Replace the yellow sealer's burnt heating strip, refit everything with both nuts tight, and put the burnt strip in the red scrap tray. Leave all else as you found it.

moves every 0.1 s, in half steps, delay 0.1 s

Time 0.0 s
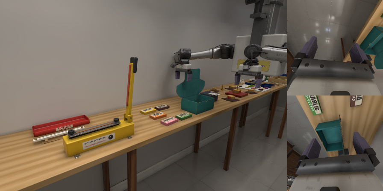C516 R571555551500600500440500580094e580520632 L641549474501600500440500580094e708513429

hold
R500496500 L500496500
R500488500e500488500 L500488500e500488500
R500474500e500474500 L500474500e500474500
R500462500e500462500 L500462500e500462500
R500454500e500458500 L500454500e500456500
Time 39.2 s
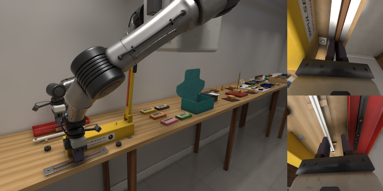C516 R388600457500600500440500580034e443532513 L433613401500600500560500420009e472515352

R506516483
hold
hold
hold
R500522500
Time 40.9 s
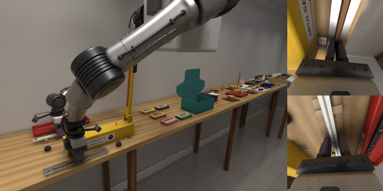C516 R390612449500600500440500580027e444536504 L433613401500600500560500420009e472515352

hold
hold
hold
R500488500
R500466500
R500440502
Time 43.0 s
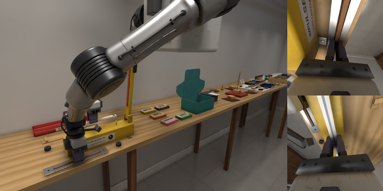C516 R440587436500600500440500580015e458542515 L433613401500600500560500420009e472515352

R502510500
R498508500
R498506500
R500504500
hold
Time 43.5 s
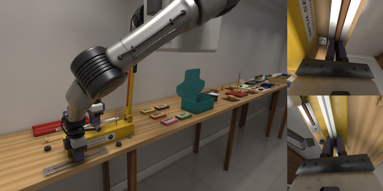C516 R442590435500600500440500580015e460543515 L433613401500600500560500420009e472515352

hold
hold
R500502500
R500506500
R500508500
R500508500
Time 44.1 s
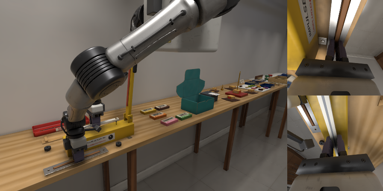C516 R442591435500600500440500580015e460543515 L433613401500600500560500420009e472515352

R500510500
R500510500
R500510500
R500510500
R500510500
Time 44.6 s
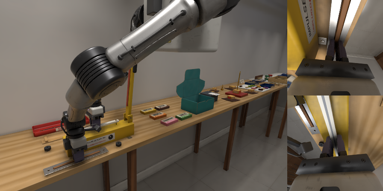C516 R442594435500600500440500580015e461543515 L433613401500600500560500420009e472515352

R500510500
R498510500
R498508500
R500508500
R500510500
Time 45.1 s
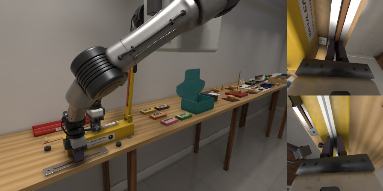C516 R442597435500600500440500580015e461544514 L433613401500600500560500420009e472515352

R500508500
hold
hold
R500502500502500500529
hold
hold
